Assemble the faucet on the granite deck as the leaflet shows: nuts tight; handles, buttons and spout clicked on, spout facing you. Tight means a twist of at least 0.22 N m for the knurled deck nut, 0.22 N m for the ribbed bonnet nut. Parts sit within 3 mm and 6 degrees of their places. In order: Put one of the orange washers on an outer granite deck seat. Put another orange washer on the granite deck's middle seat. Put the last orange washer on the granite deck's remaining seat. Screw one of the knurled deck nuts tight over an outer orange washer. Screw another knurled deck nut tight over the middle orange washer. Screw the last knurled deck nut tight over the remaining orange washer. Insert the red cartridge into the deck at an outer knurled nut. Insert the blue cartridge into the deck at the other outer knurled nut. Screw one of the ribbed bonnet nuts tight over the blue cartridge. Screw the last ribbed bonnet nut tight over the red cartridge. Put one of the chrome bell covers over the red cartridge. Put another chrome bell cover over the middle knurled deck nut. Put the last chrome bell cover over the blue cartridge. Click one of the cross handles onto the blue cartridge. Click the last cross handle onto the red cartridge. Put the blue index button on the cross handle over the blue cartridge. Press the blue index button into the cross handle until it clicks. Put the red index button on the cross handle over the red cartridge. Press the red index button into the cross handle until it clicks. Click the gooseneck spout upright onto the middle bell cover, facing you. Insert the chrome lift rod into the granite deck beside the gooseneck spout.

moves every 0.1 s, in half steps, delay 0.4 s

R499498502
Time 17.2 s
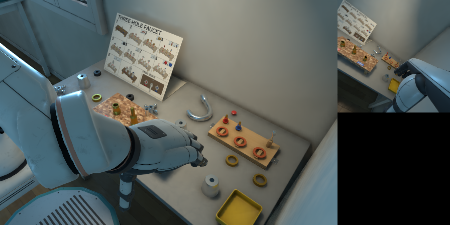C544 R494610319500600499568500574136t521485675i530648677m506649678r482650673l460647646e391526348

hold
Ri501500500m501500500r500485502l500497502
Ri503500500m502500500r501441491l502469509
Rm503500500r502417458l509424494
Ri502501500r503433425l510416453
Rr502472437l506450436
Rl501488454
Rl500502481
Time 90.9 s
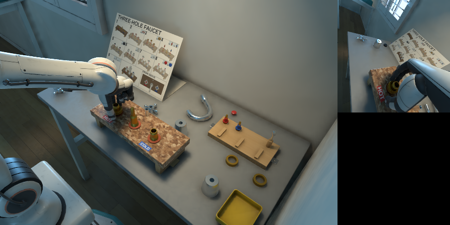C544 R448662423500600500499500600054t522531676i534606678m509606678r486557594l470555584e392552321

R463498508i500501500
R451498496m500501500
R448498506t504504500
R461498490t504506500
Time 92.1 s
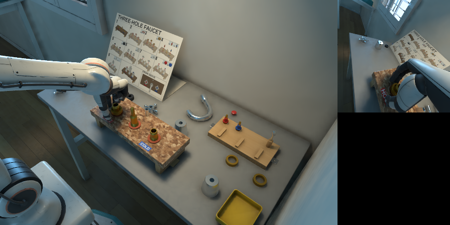C544 R444662422501600501499499600052t522532677i534602678m509608679r486557594l470555584e390552318

R507502546i499492499m500501501
R496500545m500503501
R497498521i500501500
hold
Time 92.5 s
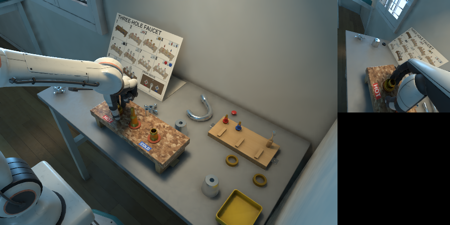C544 R453662423500600500499500600052t522531677i534608679m509600677r486557594l470555584e394552323

Rt500503500
Rt501504500
R487500496
R466500488t501505499
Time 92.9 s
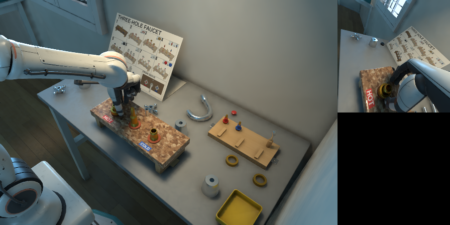C544 R453662429500600499499501600052t521528677i533600678m509602678r486557594l470555584e399551327

R452500494t503505499
R446498505t505506499
R459498489t506510499
R479498456t504510499
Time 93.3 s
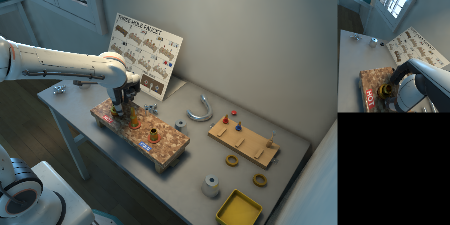C544 R453662429500600500499500600053t519528677i534603678m509602678r486557594l470555584e398551326

R502500454t501504500
R526500479t499498501
R539502497t498496501
R544502497m499493498
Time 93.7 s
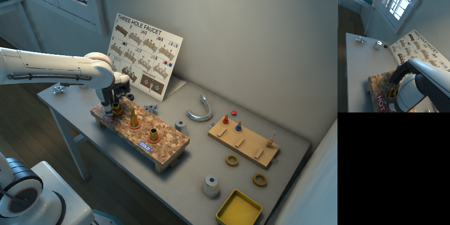C544 R443662428501600500499500600050t522531676i534603678m509603678r486557594l470555584e393552320

R542502496t499498500m499492498
R542502496i499496500m499493499
R528500516m500498500
R505502545i499492499m500502500
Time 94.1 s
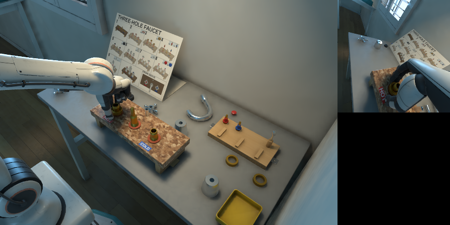C544 R446662423500600501499499600051t522532677i534603678m510608679r486557594l470555584e391552319

R482500540
R463500511i501500500m500502501
R451498496
R447498503t505504499i500502500
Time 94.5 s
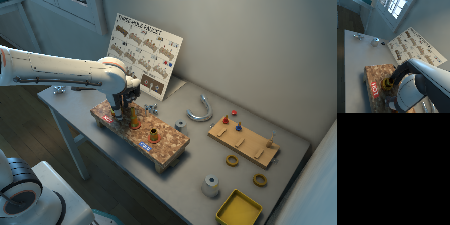C544 R454662424500600500499500600050t521531677i534604678m509600677r486557594l470555584e395551324

R459500489t505507499
R478498458t504508499
R502498454t501503500
R527498477t499499500
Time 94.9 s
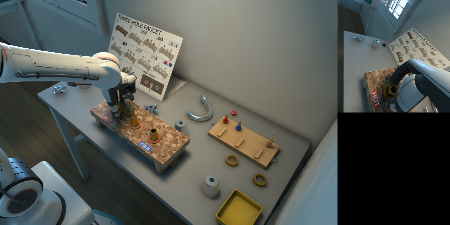C544 R448662428501600499499501600055t518525677i534601678m509603678r486557594l470555584e395552323

R540502495
R544502497m499493497
R544502497m499492497
R545502495m500492498
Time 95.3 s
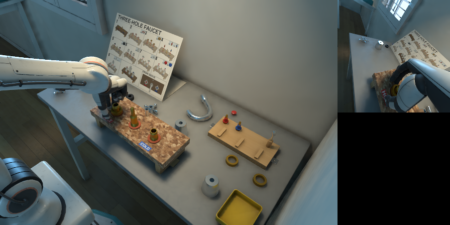C544 R442662423501600501499499600050t523532676i534602678m509606679r486557594l470555584e390553317

R530500517i499494500m500497500
R505500545i499492499m500501501
R481500540m500503501
R464498509i499500500
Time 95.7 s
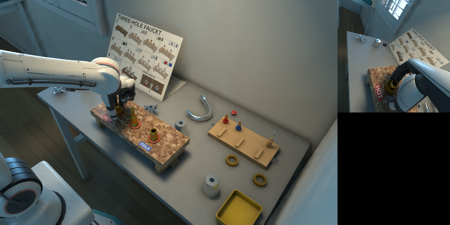C544 R450662423500600500499500600053t522531676i535608678m509603677r486557594l470555584e393552322

R453498497i500502500
R446500505
R457500488t506507500
R477498455t505508500
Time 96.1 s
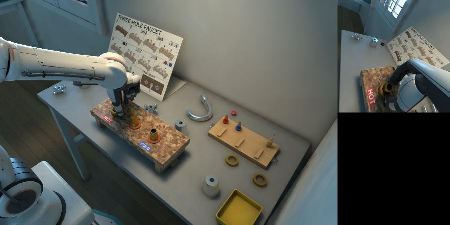C544 R452662429500600499499501600051t520529676i534601678m509601678r486557594l470555584e398551326

R502498454t501503500
R526498479t499499500
R540502495
R546502498m499493498
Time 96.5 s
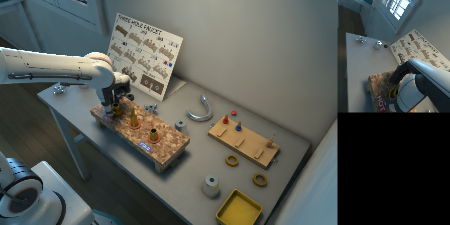C544 R443662428501600499499501600052t521529676i534603678m509602678r486557594l470555584e393552320

R545500495m499491498
R545500495i499497500
R530500517i499494500
R507500546i499491499m500501500
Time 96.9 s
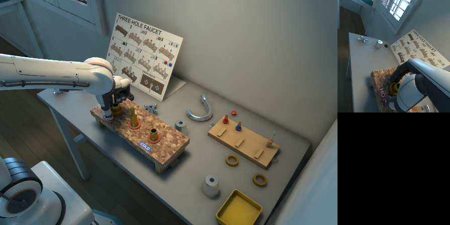C544 R446662423500600500499500600053t522531676i534603678m510609679r486557594l470555584e391552319

R481500540i499496500m500502501
R464500509i499500500m500502501
R451498496i500502500
R446498505t506504500
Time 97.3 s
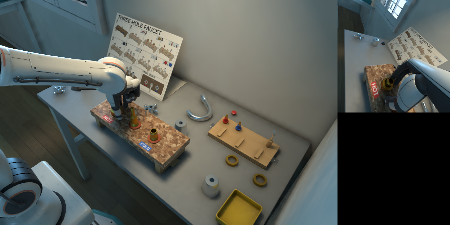C544 R454662424500600500499500600050t522531676i534604678m509600677r486557594l470555584e396551324

R459500489
R479500456t504508500
R502498454t501503500
R524498478t499500500
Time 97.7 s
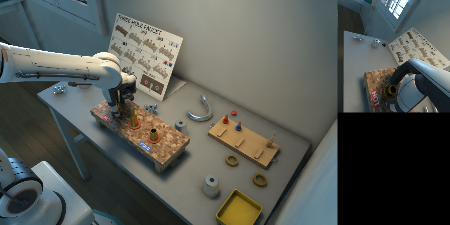C544 R448662428501600499499501600055t517525677i533602678m509602678r486557594l470555584e395552323

R540502495t498498500
R546502498m500493498
R545500495m499492498
R545500495i499497500m500493498
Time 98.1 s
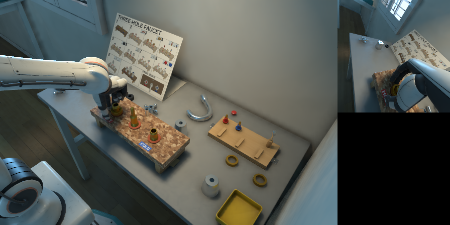C544 R442662423501600501499499600050t523532677i533602678m509606679r486557594l470555584e390553317

R530500517i499494500
R507500546i499491499m500501500
R482498540
R463498511i500500499m500502501
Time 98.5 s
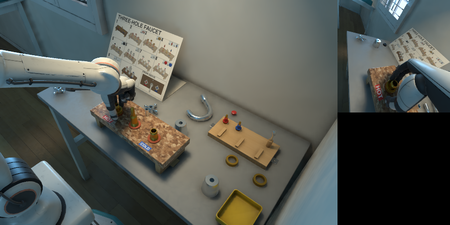C544 R450662423500600500499500600053t521531677i535608678m509603678r486557594l470555584e393552322

R451498496i500502500
R445500502t506504500
R462500504t507507500
R486498493t505508499
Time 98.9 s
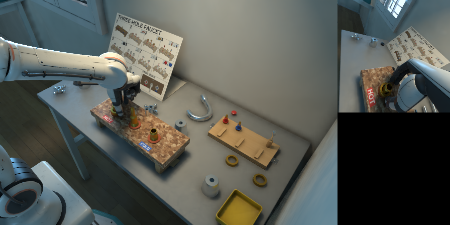C544 R453662429500600499499501600050t520529677i534600678m509601677r486557594l470555584e398551326

R511498481t503506499
R534498476t499501500
R532500485t498498500
R517500493
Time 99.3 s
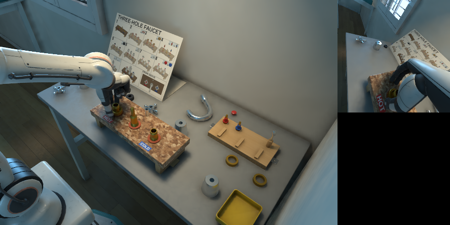C544 R443662429501600500499500600053t522528677i534602678m509602678r486557594l470555584e394552321

Rt499498500
Rt499500500m500499500
Rt499504500i500496500m500495500
Rm500495500
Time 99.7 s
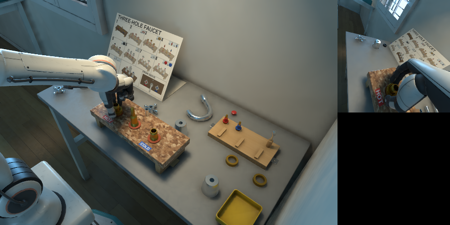C544 R448662425500600500499500600048t523532676i534602678m509602678r486557594l470555584e393552321

Rt500504500i500496500m500495500
Rt500503500i500496500m500495500
Rt500503500i500496500m500499499
Rt500499500i500496500m500500499
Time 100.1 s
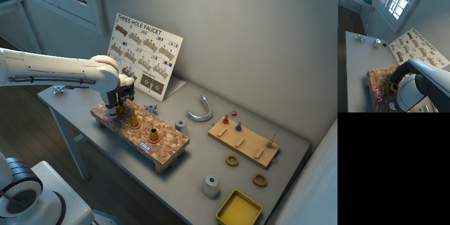C544 R448662425500600500499500600047t521532676i534601678m509600678r486557594l470555584e394552322

Rt501507498m500494498r500500499l501500499
Rt502520495i499492498m499488497r500500496l501501497
Rt503529492i498487496m499485495l501501496
Rt502526493i498488496r500500496l501501496
Rt502526493i498488497m500486495r500500496l501501497
Rr500500496l500501497
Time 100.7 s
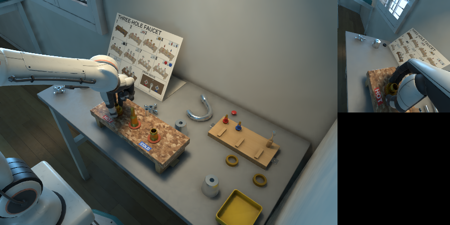C544 R448662425500600500499500600039t521536676i534596678m509596678r486557593l470555584e394552322

Rr499501496l500500497
Rr499501496l500501497
hold
R500500500500510500500r500501496l500501497
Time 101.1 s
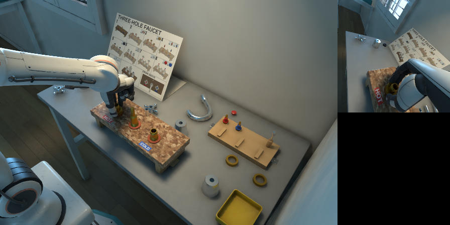C544 R448662425500600500499500600036t521538676i533595678m509595678r486557588l471557579e394552322

R500500500500522500500
R501500498500528500500t503527492m499485495r500502498l500501498
R501500498500528500500t503523494i499490497m499487496r500502499
R501500498500528500500t504522494r499502499
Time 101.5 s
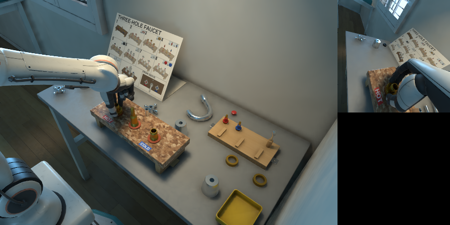C544 R448662425500600500499500600036t521538676i533595678m509595678r486558583l470558575e394552322

R502500496501530498500t505525493i498489497m499485495r499502499l500500499
R502500496501530498500t506528492i498488497m499483494
R502500496500530500500t507530491i498487496m499482494
R504500497498526499500
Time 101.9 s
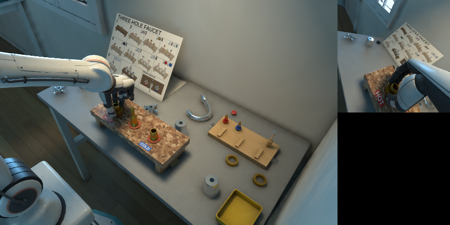C544 R448662425500600500517501599036t519538676i534594678m509596678r486559580l469559573e392552318

R504500497498518499500t509529491i497487496
R504500497500512500500
R504500497500510500500t511530491
R501500498500498500500
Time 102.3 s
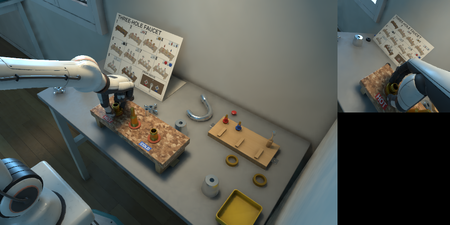C544 R448662425500600500538500593034t517539676i535594678m508596678r485561579l468559572e390553314

hold
hold
hold
Rt512530491i497486496
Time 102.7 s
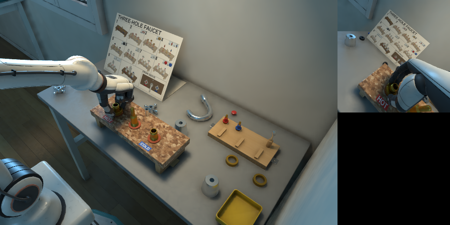C544 R448662425500600500546500589034t516539676i535593677m508595678r485561579l468559572e390553313

R501498498t507518496i498492498m500490497
Rt501503500i500499500m500498500
R501498498t500499500i500501500m500501500
R501498498t500499500i500501500m500501500
Rt501499500i500502500m500501500
Rt500498500i500502500m500502500
Rt502495500i499505500m500505499r500498503l501498503
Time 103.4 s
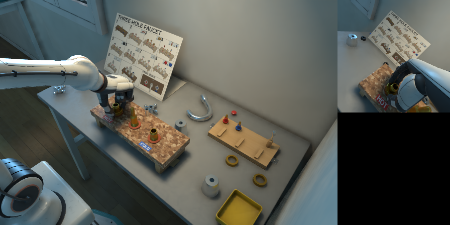C544 R448662425500600500544500590035t517538676i535594678m508596679r485561579l468559572e390553313

Rt503496500r500499505l500498505
Rt503500500i499501500m501500499r501496507l501498508
R501486498t502497500i499503500m501503500r500498508l501498506
R501464498r500500505l501500504
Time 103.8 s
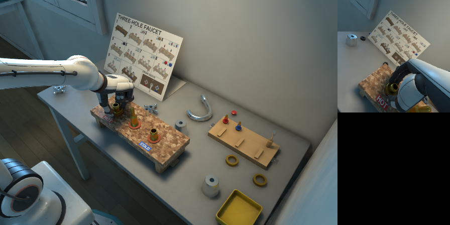C544 R448662425500600500544500590040t517536676i535597678m508598679r485561579l468559572e390553313

R500436500500510500500i500503500r500501505l501500502
R500412500500524500500r500500503l501500502
R506406496498530499500r500500503l500500502
R514416494498530499500r500499502l500499502
